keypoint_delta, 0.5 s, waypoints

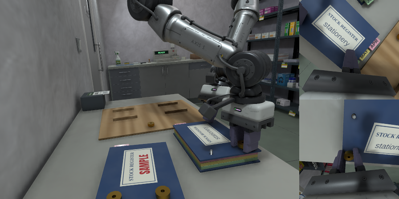R 206 221 394, 0 100 0, -44 0 90, 24. L 174 217 557, -44 81 -40, -68 0 74, 0. Base. Camera 1119, -2 25 97, 100 7 0

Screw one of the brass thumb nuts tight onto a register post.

R499501500459500508542499494 L500505502498500503504500497 B500500500
